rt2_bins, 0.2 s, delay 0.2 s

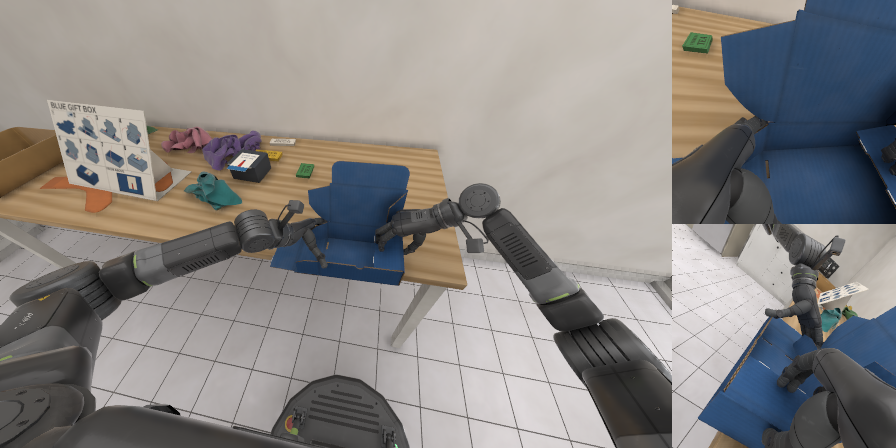R 470 -75 873, 0 20 -98, -1 98 20, 49, tips 15 16 124, 23 80 125, 6 82 125, -10 40 64, -21 39 58. L 465 100 849, -7 -72 -70, -97 -11 21, 96, tips 17 32 110, 21 -127 108, 4 -126 111, -12 -123 112, -31 -125 83. Base. Head 10 45. Camera 101 15 1359, 66 12 -74, 17 -99 -1

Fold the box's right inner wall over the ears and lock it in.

0 128 128 125 120 128 128 194 127 119 130 128 132 128 128 132 129 128 128 127 128 128 127 128 128 128 128 128 128 0 128 128 128 128 128 128 128 128 128 128 128 128 128 128 128 128 128 128 128 128
